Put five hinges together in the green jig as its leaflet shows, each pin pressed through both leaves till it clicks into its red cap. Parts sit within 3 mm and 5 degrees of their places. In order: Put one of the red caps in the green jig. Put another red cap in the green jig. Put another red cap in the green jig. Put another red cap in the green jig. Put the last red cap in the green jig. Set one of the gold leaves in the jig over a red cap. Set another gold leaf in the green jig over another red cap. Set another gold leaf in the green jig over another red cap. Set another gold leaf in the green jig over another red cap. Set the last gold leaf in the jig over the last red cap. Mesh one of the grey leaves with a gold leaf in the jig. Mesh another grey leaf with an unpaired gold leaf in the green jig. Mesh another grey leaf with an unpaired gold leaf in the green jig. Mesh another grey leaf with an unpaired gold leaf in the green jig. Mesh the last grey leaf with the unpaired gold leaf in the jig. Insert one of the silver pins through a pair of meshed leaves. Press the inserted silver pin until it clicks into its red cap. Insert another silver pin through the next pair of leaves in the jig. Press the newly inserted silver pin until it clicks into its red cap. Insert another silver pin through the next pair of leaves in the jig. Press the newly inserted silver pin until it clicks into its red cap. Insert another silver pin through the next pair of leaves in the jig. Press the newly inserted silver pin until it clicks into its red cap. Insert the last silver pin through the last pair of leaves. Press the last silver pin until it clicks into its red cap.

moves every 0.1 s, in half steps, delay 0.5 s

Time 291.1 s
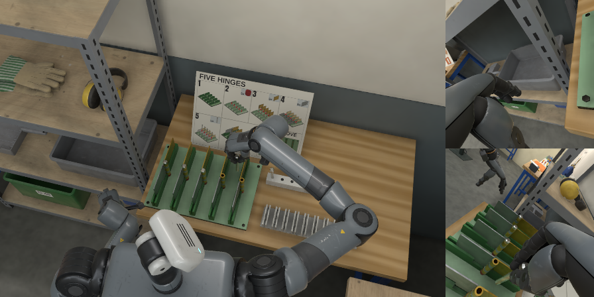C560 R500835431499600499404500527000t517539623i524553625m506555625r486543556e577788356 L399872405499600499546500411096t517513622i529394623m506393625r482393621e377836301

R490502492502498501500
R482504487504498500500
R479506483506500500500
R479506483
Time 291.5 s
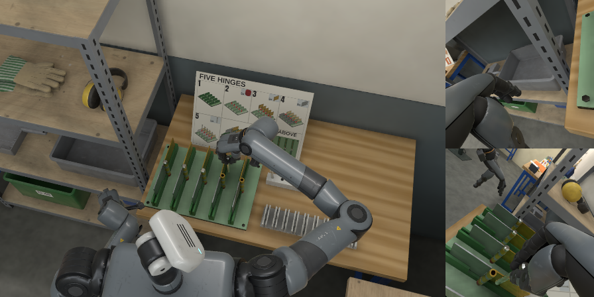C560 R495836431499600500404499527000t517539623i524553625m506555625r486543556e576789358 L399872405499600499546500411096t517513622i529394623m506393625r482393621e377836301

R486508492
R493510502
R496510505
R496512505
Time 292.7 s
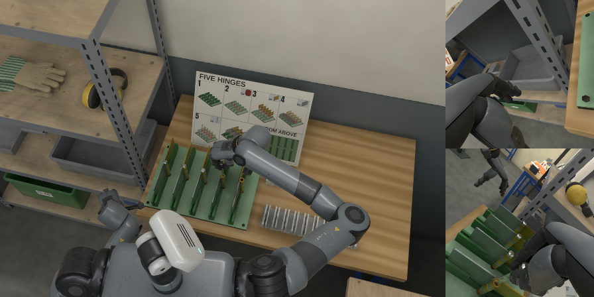C560 R490841429498600504404497527000t517539623i524553625m506555625r486543556e575792357 L399872405499600499546500411096t517513622i529394623m506393625r482393621e377836301

R501534498
R502540501t500507498
R500544500
R500542500
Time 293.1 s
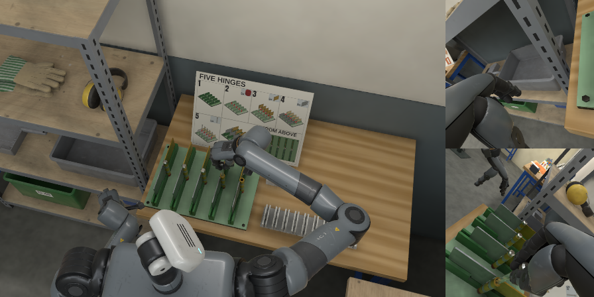C560 R490841429498600504404497527000t517539623i524553625m506555625r486543556e575792357 L399872405499600499546500411096t517513622i529394623m506393625r482393621e377836301

R501534498
R501528498
R500514500
hold
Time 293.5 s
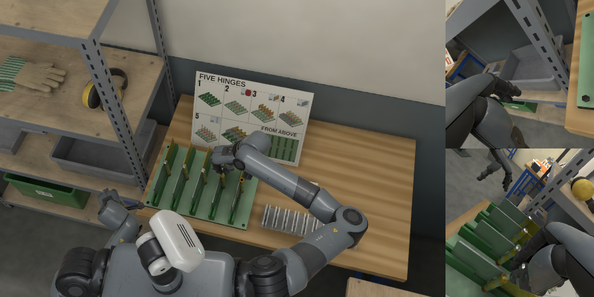C560 R490849429498600503404497527000t517539623i524553625m506555625r486543556e574795357 L399872405499600499546500411096t517513622i529394623m506393625r482393621e377836301

hold
Rt500505499i500497499m500496498
Rt500502500i500499500m500499500
Rt500499500i500501500m500501500
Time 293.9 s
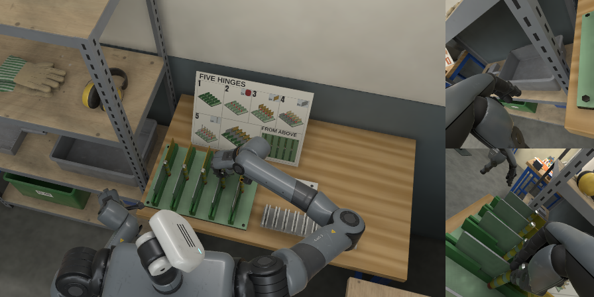C560 R490857429498600503404497527000t517539623i524553625m506555625r486543556e573799356 L399872405499600499546500411096t517513622i529394623m506393625r482393621e377836301

Ri500501500m500501500
Rt500498500i500502500m500502500
Rt500498500i500503500m500502500
Rt500494500i501509500m500506499r500499502
Rt500491500i501514499m500509499r500499505
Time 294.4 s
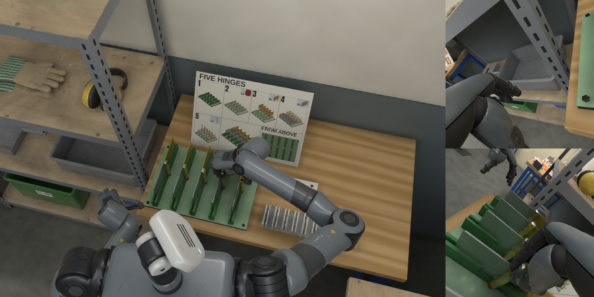C560 R490857429498600504404497527000t517538624i524553625m506556625r486543556e573799356 L399872405499600499546500411096t517513622i529394623m506393625r482393621e377836301

Rt500493500i501514499m500509499r500497507
Rt500496500i501507500m500504500r500498507
Ri500500501m500499500r500499505
Ri500497501m500498500r500500503
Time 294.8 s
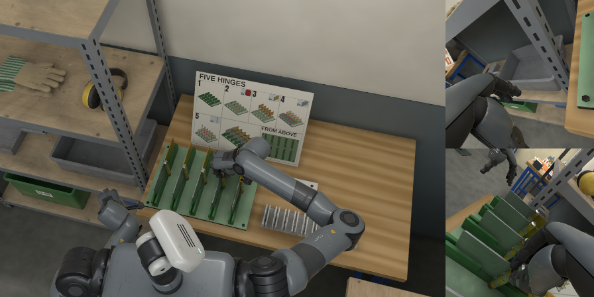C560 R490857429498600504404497527004t517536624i524555625m506559626r486543556e573799356 L399872405499600499546500411096t517513622i529394623m506393625r482393621e377836301

Rr500500502
hold
hold
R498494499498500499500
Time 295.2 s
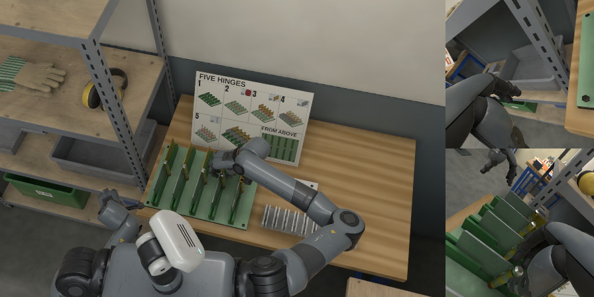C560 R490857429498600504404497527024t517528624i526569624m506568624r487540563e573799356 L399872405499600499546500411096t517513622i529394623m506393625r482393621e377836301

R497488501496500500500
R497484503494500500500
R499486504494500498500
R499490502
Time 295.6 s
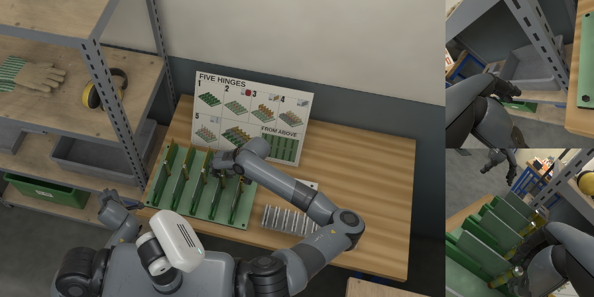C560 R490857429498600504404497527022t516528624i525566625m506566624r487540566e573799356 L399872405499600499546500411096t517513622i529394623m506393625r482393621e377836301

hold
hold
Rt500503500i500496500m500497500
Rt500505500i499494500m500495500
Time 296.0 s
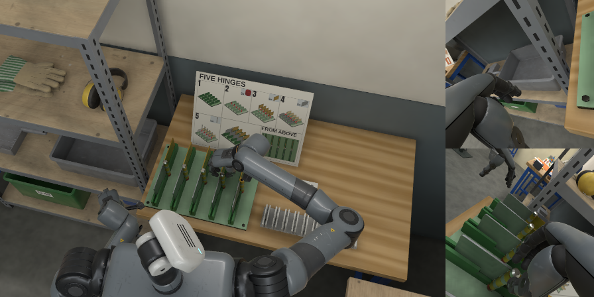C560 R489854429499600500404499527022t516528624i525566625m506566624r487540566e572798358 L399872405499600499546500411096t517513622i529394623m506393625r482393621e377836301

Ri499494500
Rt500505500i499493500m500495500
Rt500504500i499493499m500495500
Rt500504500i499493499m500495500
Rt500505500i499494500m500495500
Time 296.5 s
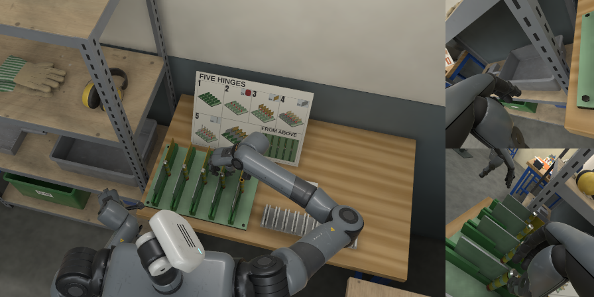C560 R489853429499600500404499527021t517528624i525565625m506565624r487540566e572797358 L399872405499600499546500411096t517513622i529394623m506393625r482393621e377836301

Rt500505500m500495500
R500502500t500505500i500498500m500495500
R500506500t500502500i500498499m500499500
R500512500t501506498i500496498m500498499
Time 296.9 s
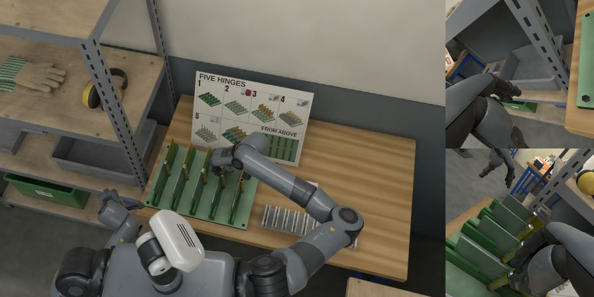C560 R489853429499600500404499527008t517534624i524557625m506559625r487540566e572797358 L399872405499600499546500411096t517513622i529394623m506393625r482393621e377836301

R500516500t502512495i499493497m500496497r500500498
R501520498r500500497
R501524498t502516494i499491497m500495499
R503528499i499490496m500496499r500500497
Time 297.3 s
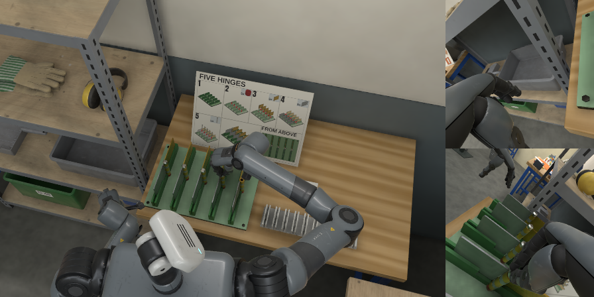C560 R489853429499600500404499527000t517539624i524552625m506553625r487540566e572797358 L399872405499600499546500411096t517513622i529394623m506393625r482393621e377836301

R503526499t502510497i499491497m500499501r500500497
Rt501504499i499494498m500502502
Rr500501498
hold
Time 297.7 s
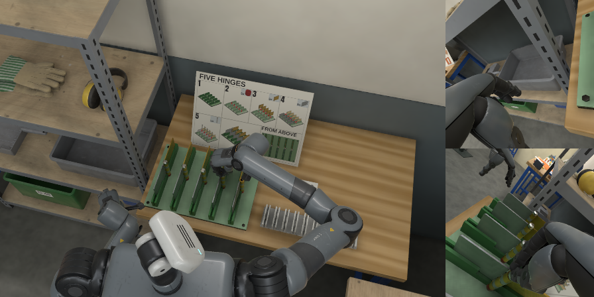C560 R489855429499600501404499527000t517542623i524551625m506549622r487540565e572798358 L399872405499600499546500411096t517513622i529394623m506393625r482393621e377836301

Rt501507498i500496498m500502502r500501500
R503516499t501509497i499493497m500501501r500501500
R503508499t501510497i499492497r500501499
R503500499i499491497m500500501r500501498
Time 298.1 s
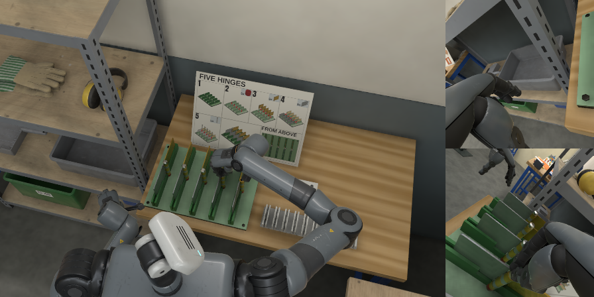C560 R489855429499600501404499527000t517541623i524551625m506547621r487540561e572799358 L399872405499600500546500411096t517513622i529394623m506393625r482393621e377836301

R503494499m500500501
R500494500t501504498i500497499m500504501r500499500
R500496500t501495499i501509501m500510501r500499505
Rt501488501i501514501m500515502
Rt500488501i501513500m500513502r500500506
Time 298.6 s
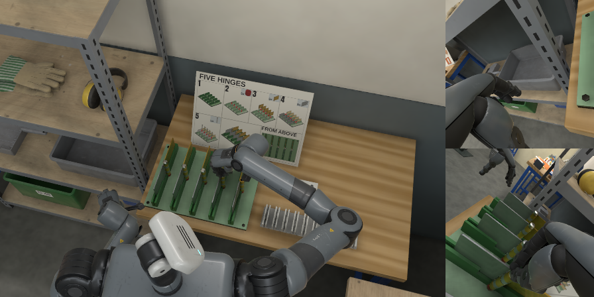C560 R489855429499600500404499527000t517541623i524552625m506548621r487542560e572798358 L399872405499600499546500411096t517513622i529394623m506393625r482393621e377836301

Ri501508499r500499504
hold
hold
hold
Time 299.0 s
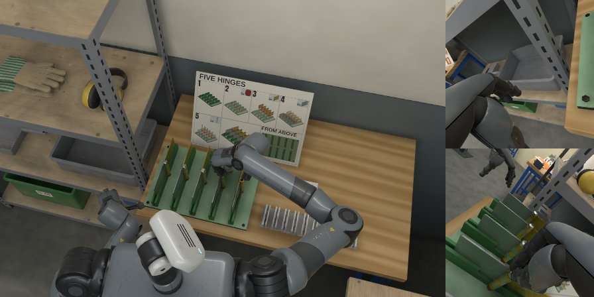C560 R489854429499600500404499527000t516541623i524552625m506552623r487541560e572798358 L399872405499600499546500411096t517513622i529394623m506393625r482393621e377836301

hold
hold
R500506500
R498512499
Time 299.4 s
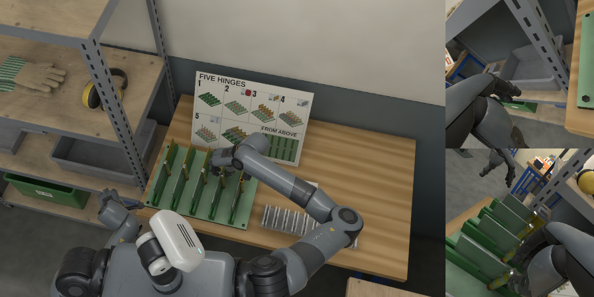C560 R490854429499600500404499527019t517529624i525564625m506565625r487540566e572798358 L399872405499600499546500411096t517513622i529394623m506393625r482393621e377836301

R499514497
R501512498
R500508500
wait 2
Rt500504500i500497500m500497500
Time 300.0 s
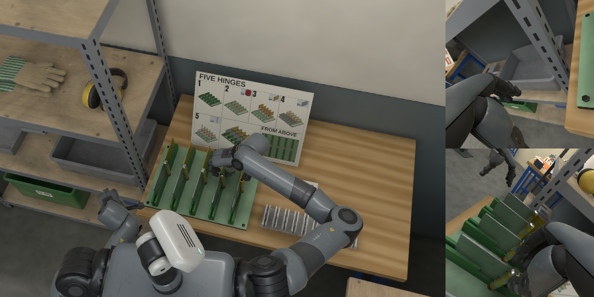C560 R489855429499600500404499527019t517529624i525565625m506565625r487540566e572798358 L399872405499600499546500411096t517513622i529394623m506393625r482393621e377836301

Rt500506500i500495500m500495500
Rt500506500m500495500
Rt500505500i500495500m500494500
Rt500500499i500495500m500499500
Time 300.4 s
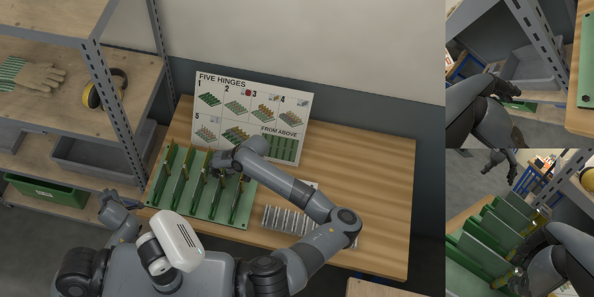C560 R489857429499600500404499527019t517529624i525565625m506565625r487540566e572799358 L399872405499600499546500411096t517513622i529394623m506393625r482393621e377836301

Ri500495500
Rt500504499i500499500m500497499
Rt501510498i500499499m500495498r500500498
Rr500500497
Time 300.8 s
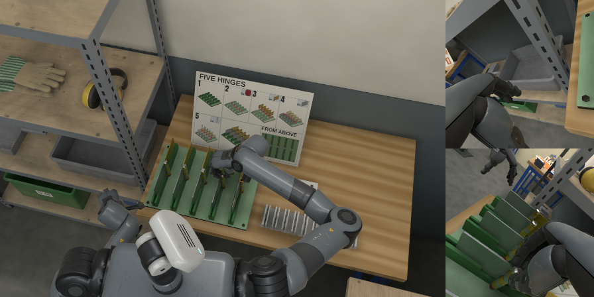C560 R489857429499600500404499527011t517534624i525560625m506561625r487540566e572799358 L399872405499600499546500411096t517513622i529394623m506393625r482393621e377836301

R500496500t501508498
R500492500i500498499m500495498r500500497
R500488500r500500497e503488503
R500488500
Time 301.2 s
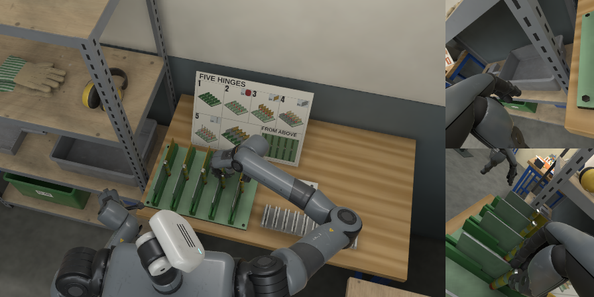C560 R489857429499600500404499527009t516533624i524557625m506560625r487540566e572799358 L399872405499600499546500411096t517513622i529394623m506393625r482393621e377836301

Ri500499500r500500497
Rt500499500i500501500m500499499r500501498
hold
R501500498r500501500
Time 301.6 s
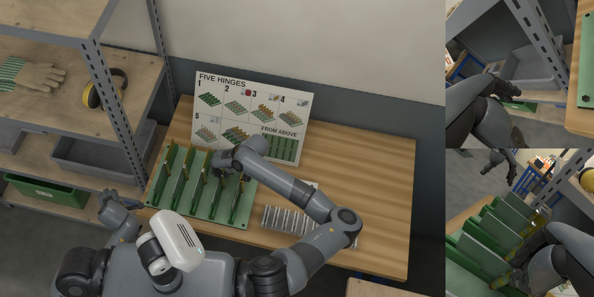C560 R489856429499600500404499527005t517537623i524557624m506559625r487540563e572799358 L399872405499600499546500411096t517513622i529394623m506393625r482393621e377836301

R501498498r500501501
R500488500t500497501i500502501m500502501r500500502
R500478500t499492501i500505501m500506501r500499505
R506468500t499489501i501508500m500509501r500499505
R516464502i501507500r500499505
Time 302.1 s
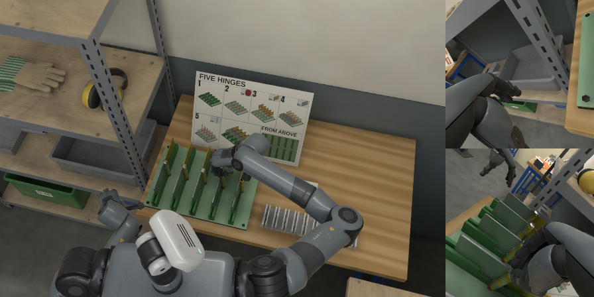C560 R489855429499600500404499527000t517540622i524557624m506556623r487541559e572797358 L399872405499600499546500411096t517513622i529394623m506393625r482393621e377836301

R543476505r500500503
R571492510
R592500511
R604502514
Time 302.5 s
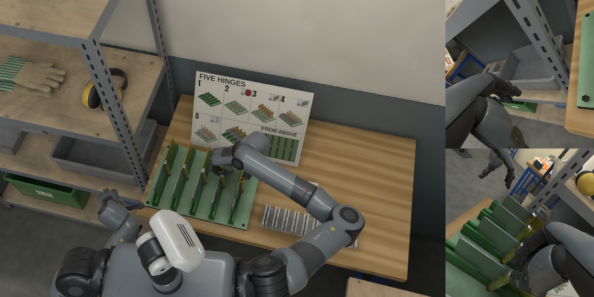C560 R490851429499600500404499527008t517535623i525560625m506560624r487540563e573796358 L399872405499600499546500411096t517513622i529394623m506393625r482393621e377836301

R606508514
R604514514
R596518513
R585516513e507490492
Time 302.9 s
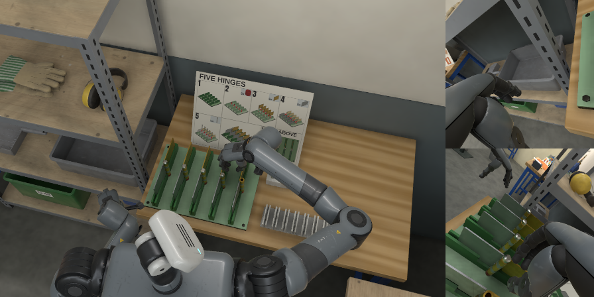C560 R501847431499600500404499527021t516528623i525566624m506565624r487540567e576793355 L399872405499600499546500411096t517513622i529394623m506393625r482393621e377836301

R563512509e505494493
R538506506500500500500e501500498
R516504502
hold
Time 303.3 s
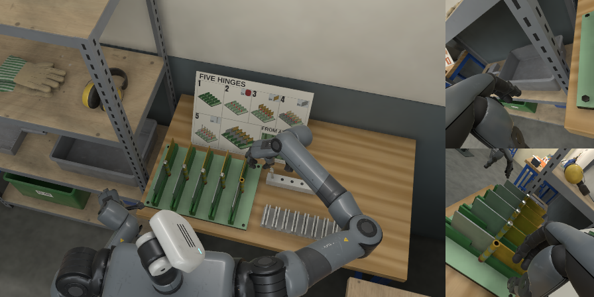C560 R524850434499600500404499527021t516528623i525566624m506565624r487540567e581791349 L399872405499600499546500411096t517513622i529394623m506393625r482393621e377836301

hold
R495508496
R489518494
R488530491
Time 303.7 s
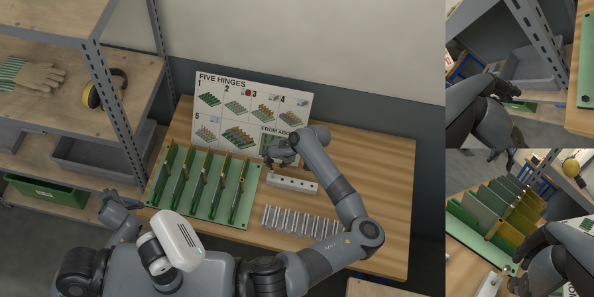C560 R536852435498600500404499527021t516528623i525566624m506565624r487540567e582790347 L399872405499600499546500411096t517513622i529394623m506393625r482393621e377836301

R490536492
R498534495
R507530498
R506524500
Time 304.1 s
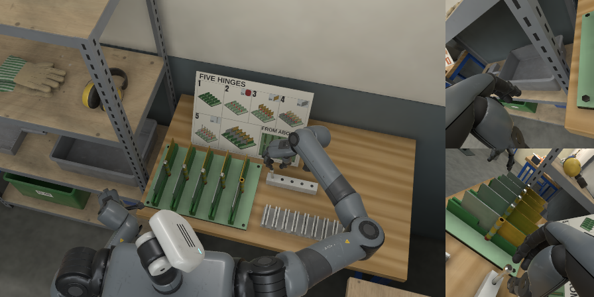C560 R536853435499600500404499527021t516528623i525566624m506565624r487540567e582790347 L399872405499600499546500411096t517513622i529394623m506393625r482393621e377836301

R502520501
R500512500
hold
hold
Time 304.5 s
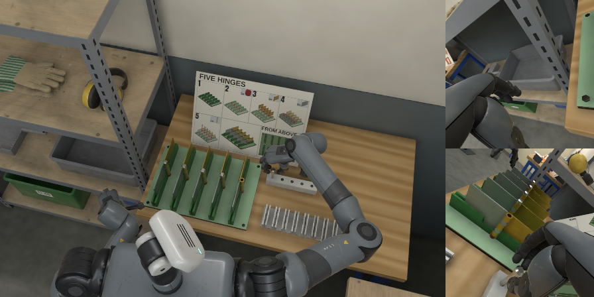C560 R535860434499600500404499527021t516528623i525566624m506565624r487540567e581793347 L399872405499600499546500411096t517513622i529394623m506393625r482393621e377836301

Rt500502500i500498500m500497500
Rt500504500i500496500m500495500
Ri500496500
Rt500504500i500495500m500495500
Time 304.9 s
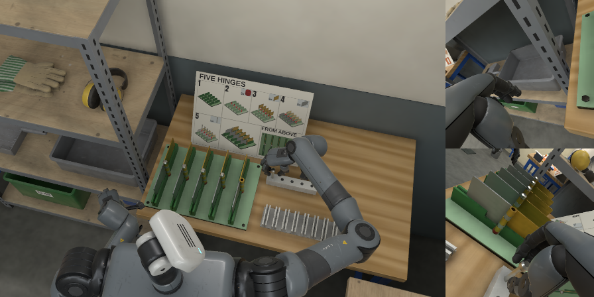C560 R535864434499600500404499527021t516528623i525566624m506565624r487540567e580795347 L399872405499600499546500411096t517513622i529394623m506393625r482393621e377836301

Rt500503500i500495500m500495500
Rt500503500i500495500m500495500
Rt500503500i500495500m500495500
Rt500503500i500495500m500495500
Rt500503501i500495500m500500499
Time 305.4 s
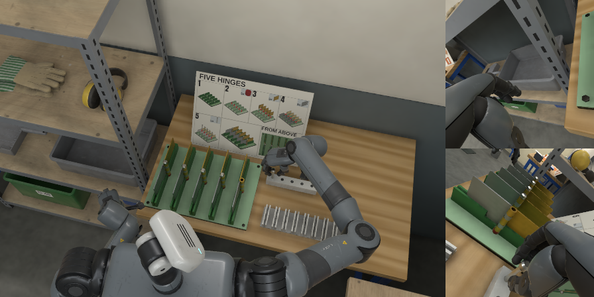C560 R535864434499600500404499527015t516531623i525563625m506561625r487540567e580795347 L399872405499600499546500411096t517513622i529394623m506393625r482393621e377836301

Rt501500500i500499500m500498499
Rt501504498i500499499m500497498r500500498
Rt501505498r500500497
Rt500506498i500497499m500495499
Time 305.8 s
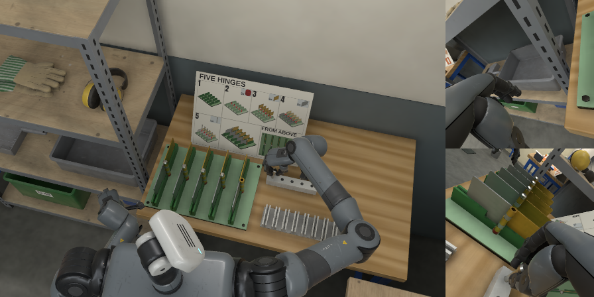C560 R535864434499600500404499527006t516535623i524557625m506556625r487540567e580795347 L399872405499600499546500411096t517513622i529394623m506393625r482393621e377836301

Rr500500497
Rr500500497
hold
Rr500500497
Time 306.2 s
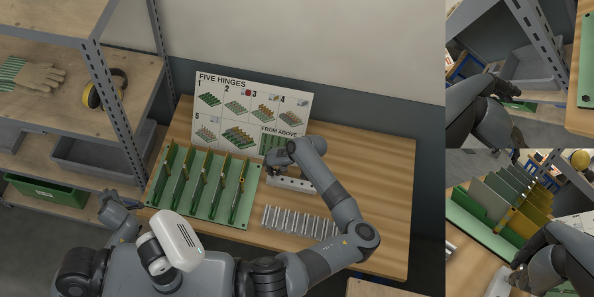C560 R535864434499600500404499527003t517535624i524554625m506555625r487540567e580795347 L399872405499600499546500411096t517513622i529394623m506393625r482393621e377836301

R501498498
R501490498
R501476498m500496498r500501499
R498454499t500506499r500501499
